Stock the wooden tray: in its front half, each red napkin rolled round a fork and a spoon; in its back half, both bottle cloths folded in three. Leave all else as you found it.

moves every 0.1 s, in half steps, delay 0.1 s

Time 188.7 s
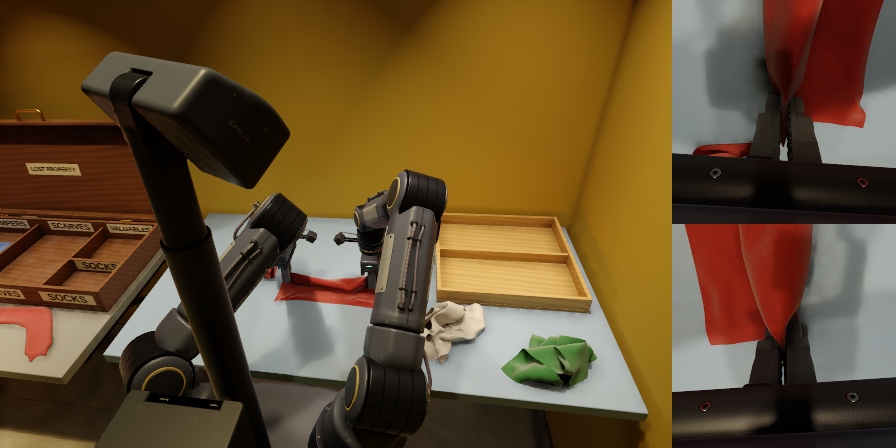C534 R514709479500600500518500598003e531602418 L453709491500600500482500402005e466613422

R500506506 L501506509
hold
hold
hold
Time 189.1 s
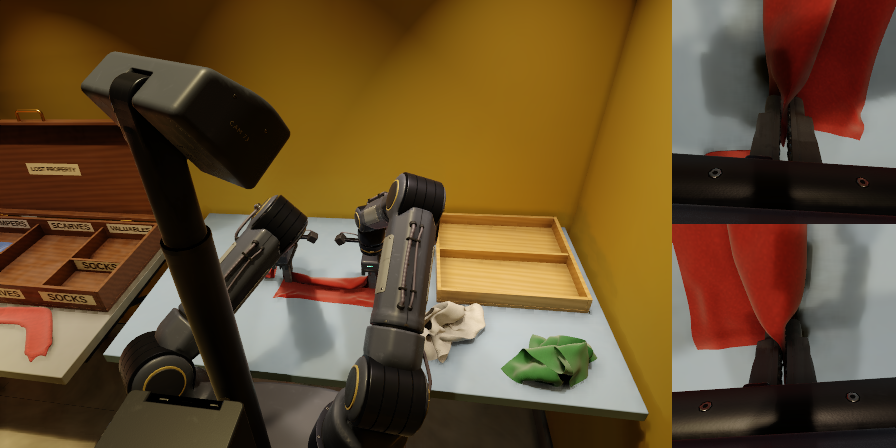C534 R514710481500600500518500598003e531604420 L453710493500600500482500402005e465615424

R498502499 L499502497
R498504499 L499504497
hold
hold
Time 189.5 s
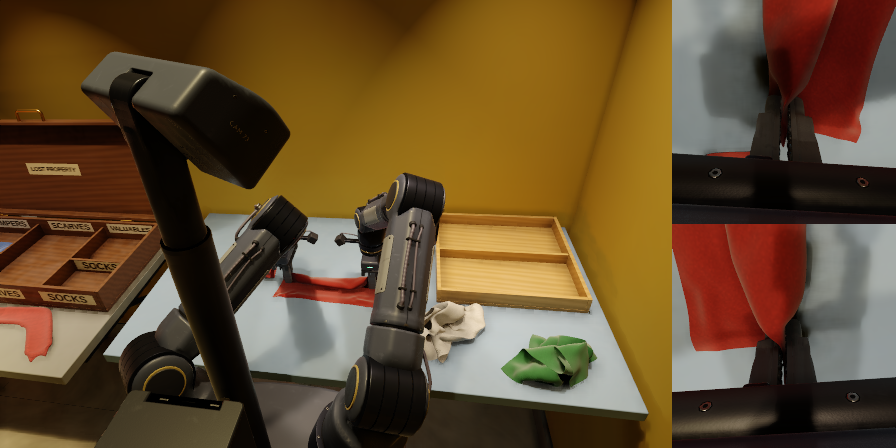C534 R514711481500600500518500598003e531605420 L453711493500600500482500402005e465615424

hold
R499500497500500500521 L498500499500500500519
hold
hold
R500498500
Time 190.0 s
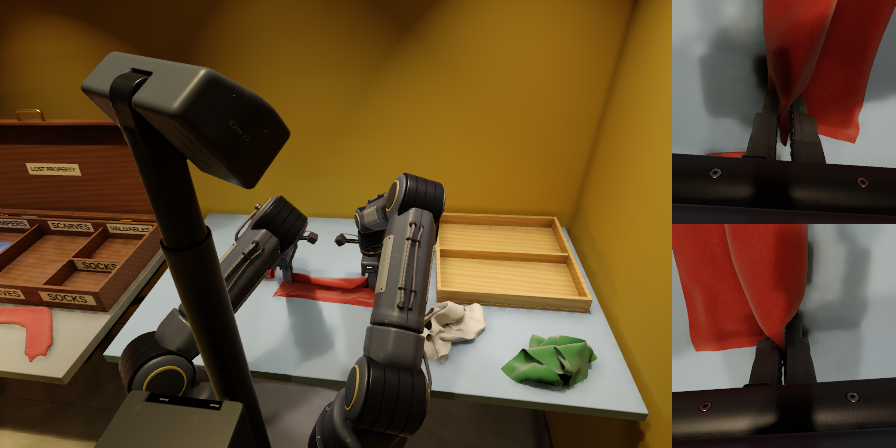C534 R514711481500600500518500598004e531605420 L453711493500600500482500402016e465615424

hold
hold
hold
hold
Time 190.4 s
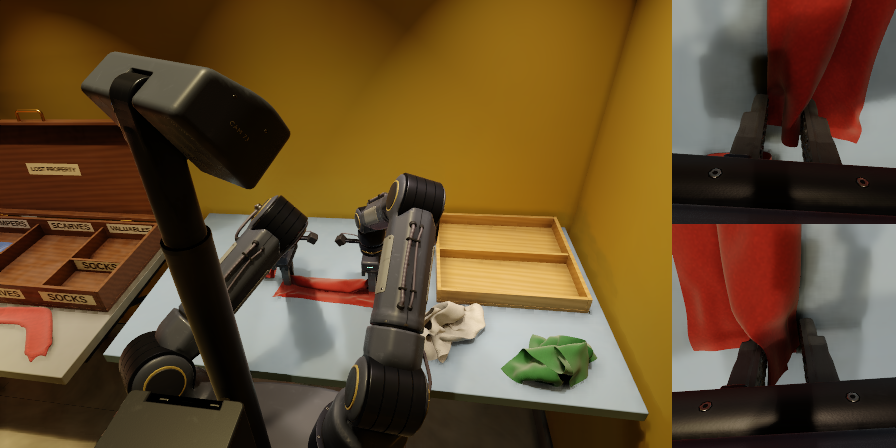C534 R514711481500600500518500598024e531605420 L453711493500600500482500402024e465615424

R499490497 L501492498
R499482497 L499484497
R499472497 L499474497
R499464497 L499468497
R498464493 L500466496
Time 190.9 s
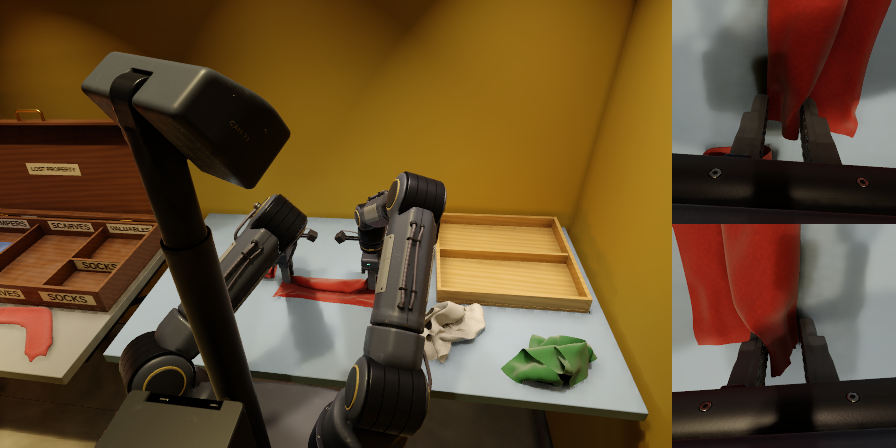C534 R514708481500600500518500598024e531603419 L453708493500600500482500402024e465614423

R496468488500500500497 L497468490
R494476476500500500497 L495476479
R491484467500500500497 L494484470
R493492463500500500497 L496490466
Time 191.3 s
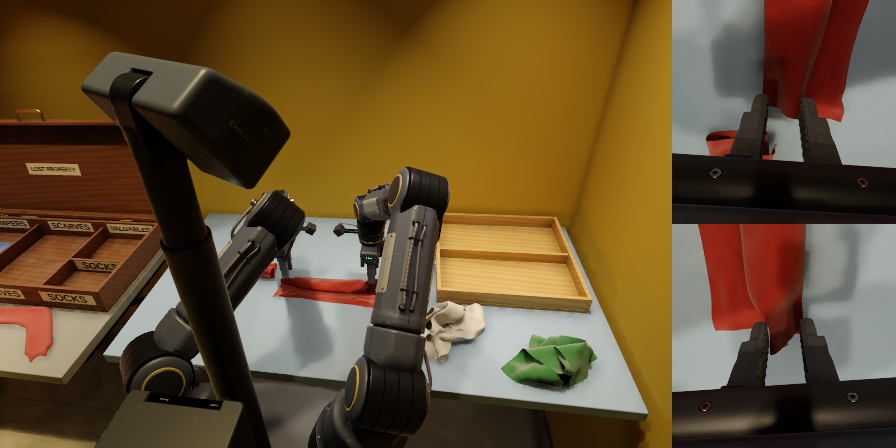C534 R513701478500600500518500598024e531599415 L453702490500600500482500402024e465610420

R493500463 L494498466e501482481
R492510465 L496508466e501488485
R492516469 L495516473e504496491
R495518479 L497516480e506502496
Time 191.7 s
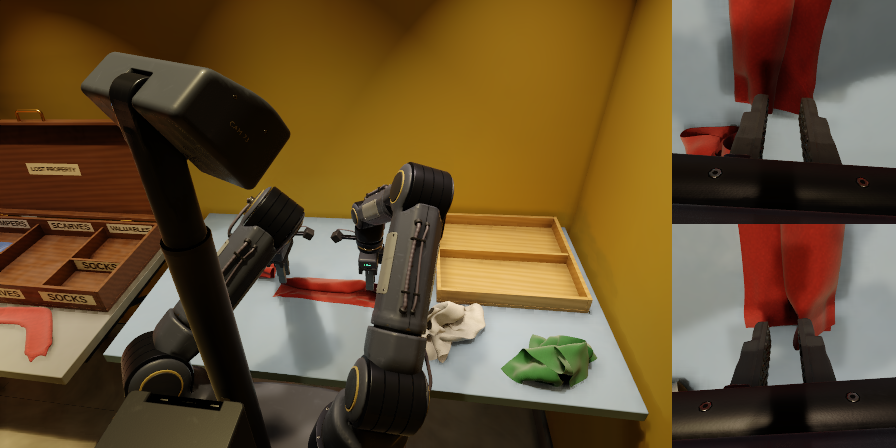C534 R512701471500600500518500598021e532595411 L452702483500600500482500402024e465606416

R497514486 L499512487e504502500
L498506493e502502501
R498502495 L499502497e499502502
hold
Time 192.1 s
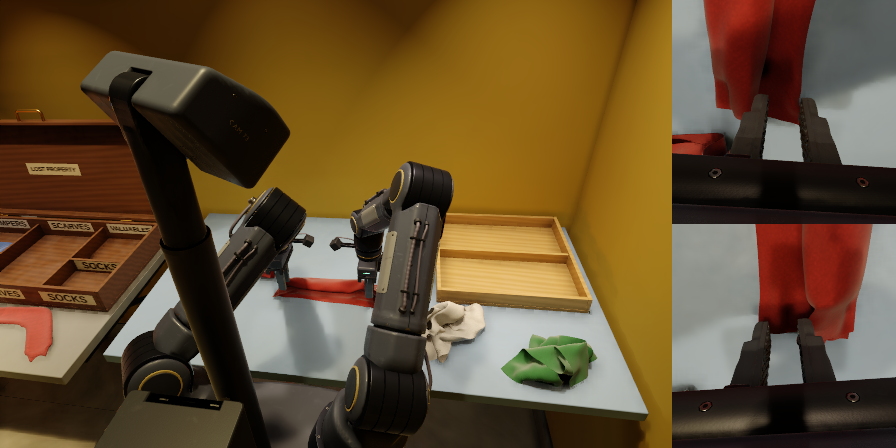C534 R511705468500600500518500598021e531595411 L451704481500600500482500402024e466606415

hold
hold
R500498500500500500507 L498498499500500500503
R501496503 L499498502
R500496506500500500519 L500496506500500500512
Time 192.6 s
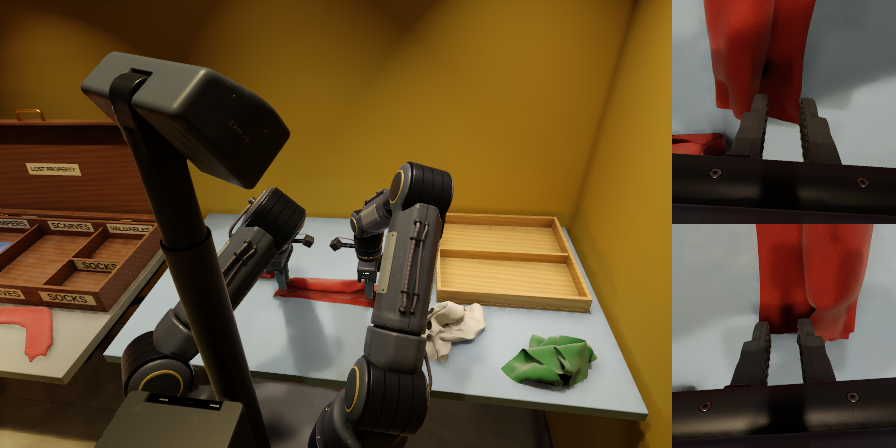C534 R511705468500600500518500598021e531595411 L451704481500600500482500402024e466606415

R500494511 L500494511
R503494516500500500531 L501492515500500500519
R504494518 L502494518
R502494518500500500513 L501496520500500500506
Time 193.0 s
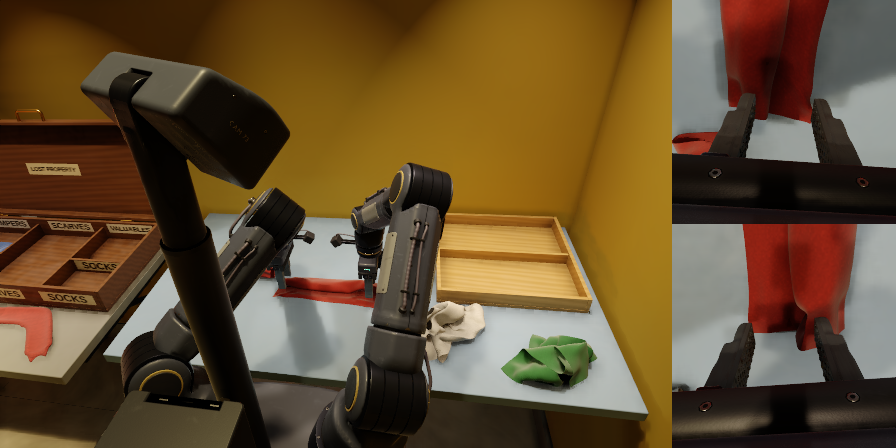C534 R512704471500600500518501598052e531596412 L452703484500600500482500402044e466607416

R502496518 L503496520
R501498520503500499503 L501498520500500500503
R503504516 L502504518
R501510513500500500500 L503510514
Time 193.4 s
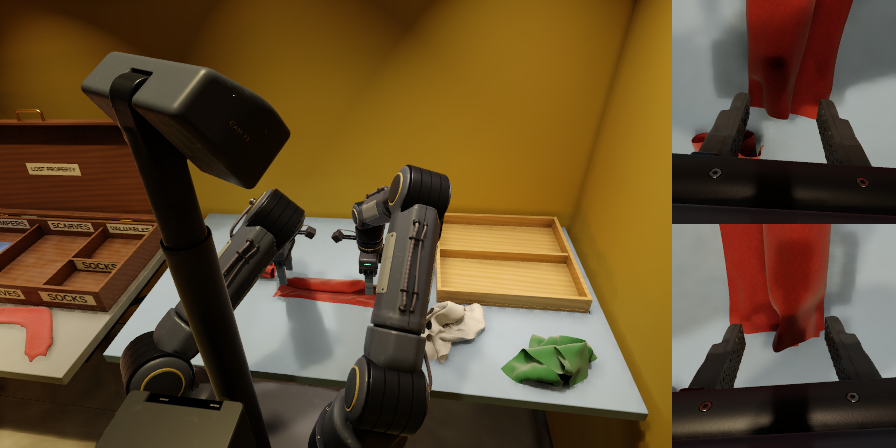C534 R513704475500600500518500598063e531598415 L453703489500600500482500402053e465609420

R501514509 L502514511
R500518504 L501518509
R500518500 L499518504
R498520499 L498520499
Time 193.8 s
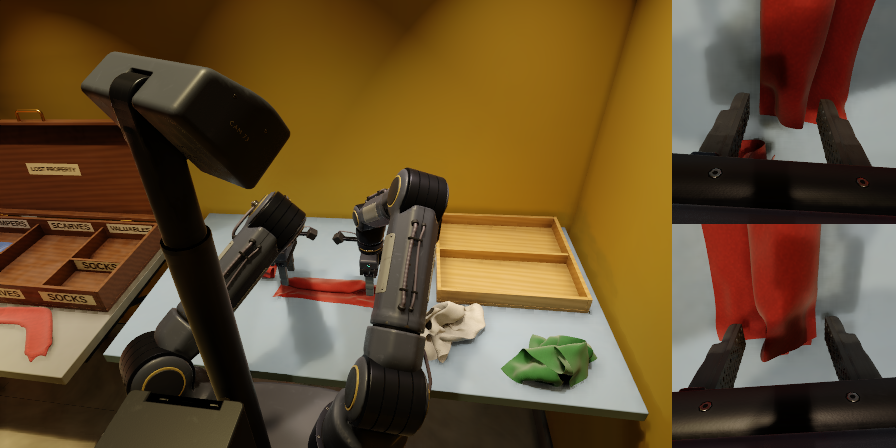C534 R513707477500600500518500598063e531600417 L453707491500600499482499402053e465612422

R499518497 L499520497
R501518498 L501520498
R500514500 L501514498
R498510499 L498510499
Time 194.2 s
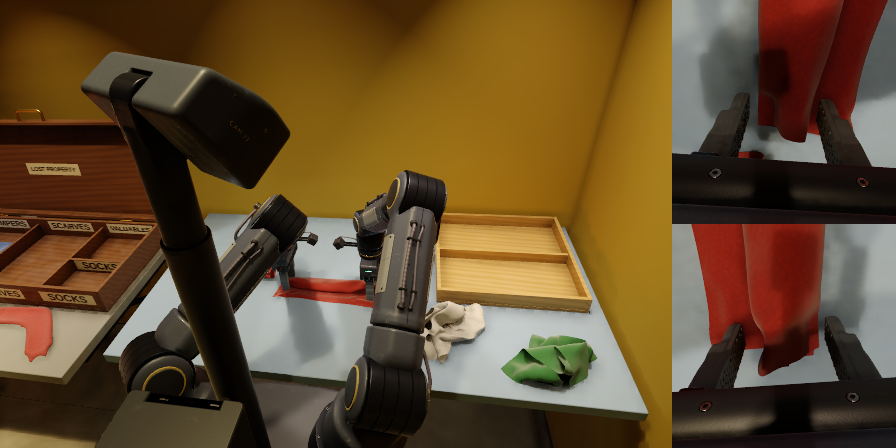C534 R513711477500600500518500598063e531603419 L453711491500600499482499402053e465614423

R499504497 L498504499
hold
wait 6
R498498499500500500495 L499498497500500500495
hold
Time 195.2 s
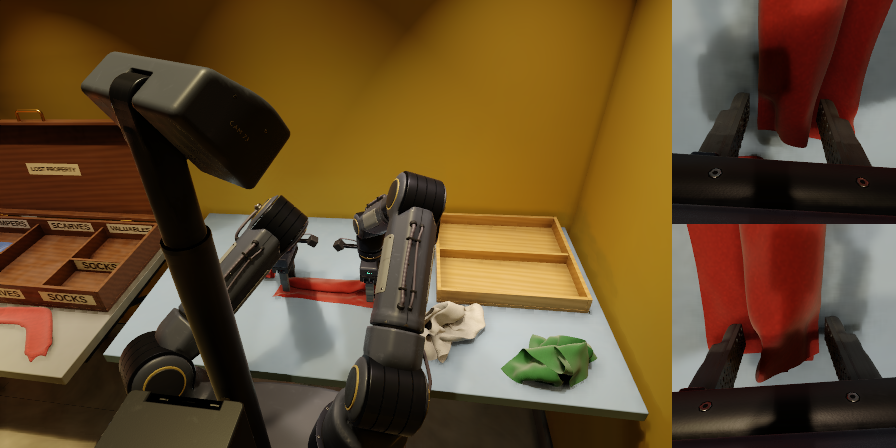C534 R513712477500600500518500598063e531603419 L453712491500600500482500402053e466615424

hold
R501498498500500500495
hold
R499498497502500501495
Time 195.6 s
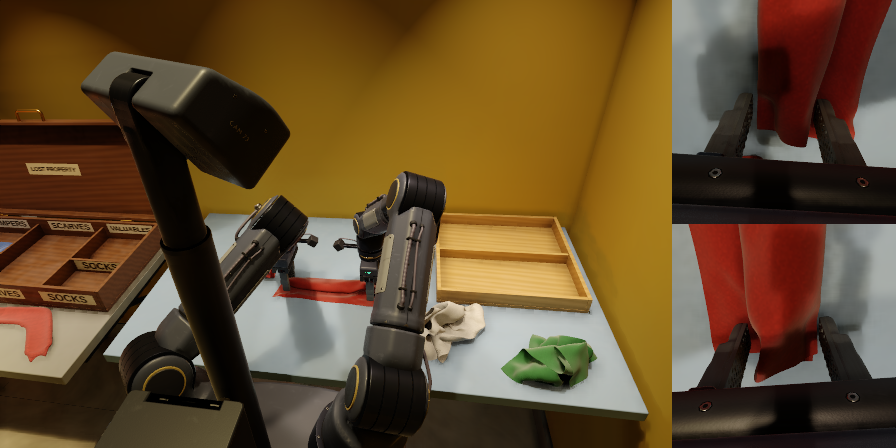C534 R513712477500600500518501598054e531603419 L453712491500600499482500402048e466615424

hold
R498500499501500498496
L498498499502500501497
L498500499502500501497
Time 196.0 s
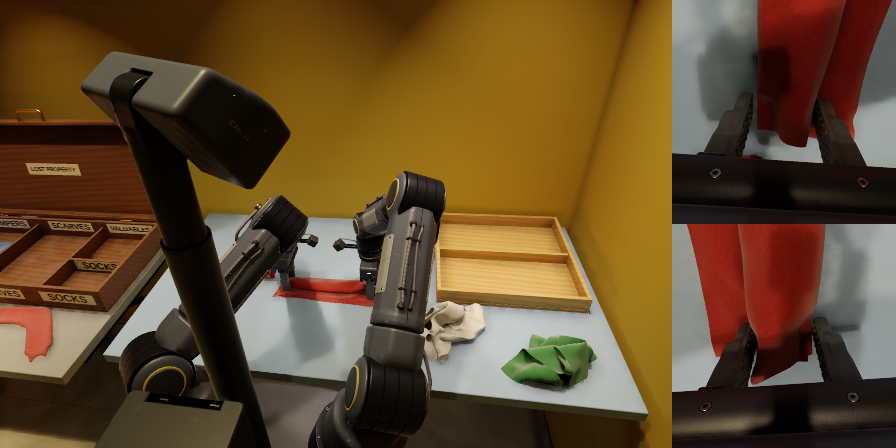C534 R513712477500600500518500598045e531603419 L453712491500600500482500402048e466615424

R501498498 L501500498500500500497
hold
hold
R499500497500500500495 L498498499500500500495
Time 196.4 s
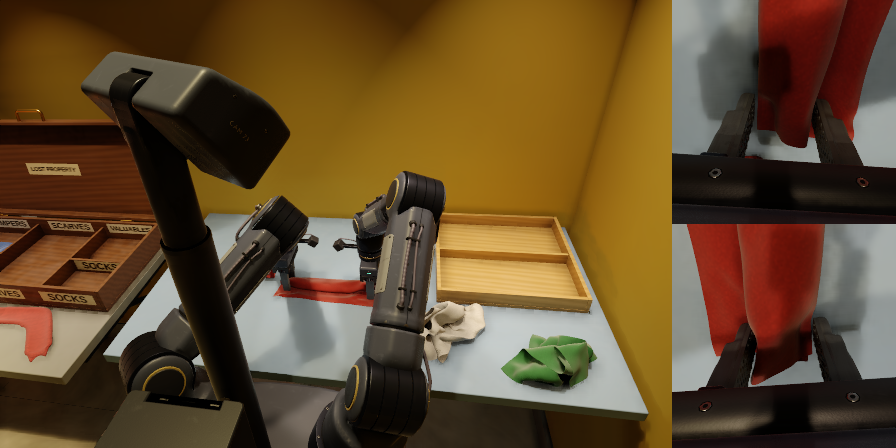C534 R513712477500600500518500598045e531603419 L453712491500600500482500402045e466615424

hold
L498498499500500500497
hold
R499498497500500500495
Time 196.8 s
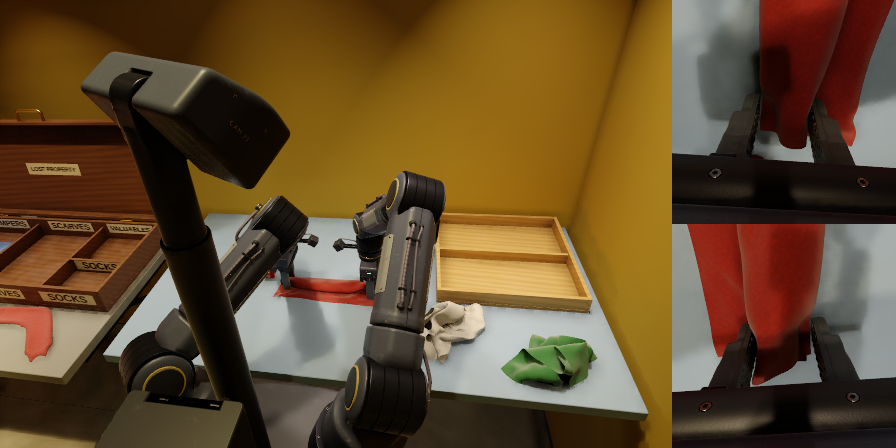C534 R513712477500600500518500598040e531603419 L453712491500600500482500402037e466615424

hold
hold
hold
R500498500500500500495 L499500497501500498495
hold
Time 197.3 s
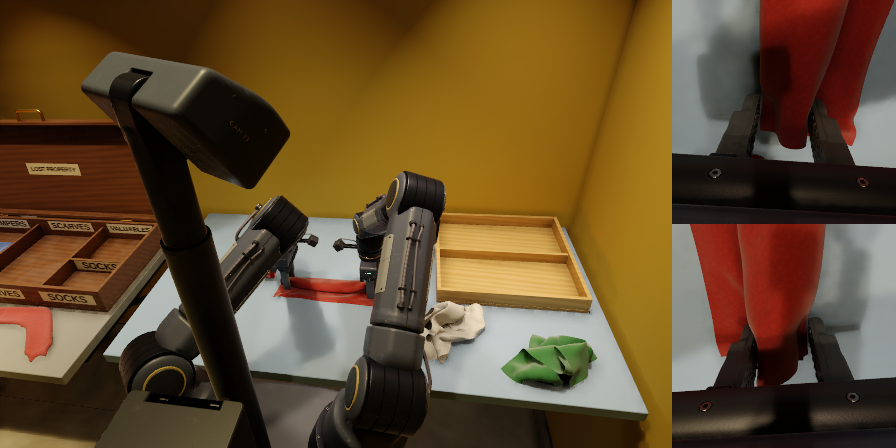C534 R513712477500600500518500598032e531603419 L453712491500600500482500402037e466615424

R499500497500500500497 L499498497
L499498497500500500504
L499498497500500500507
L500498500500500500490
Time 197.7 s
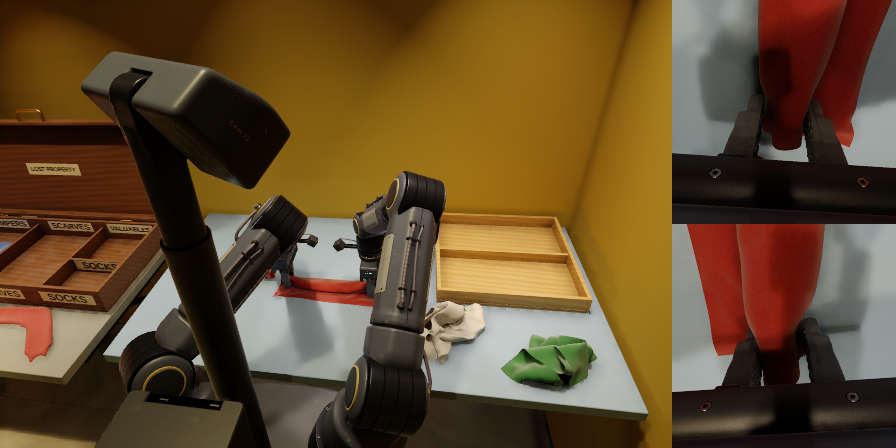C534 R513712477500600500518500598029e531603419 L453712491500600500482500402029e465615424

R498498499500500500495 L500498500500500500495
hold
R498498499500500500497
L499500497
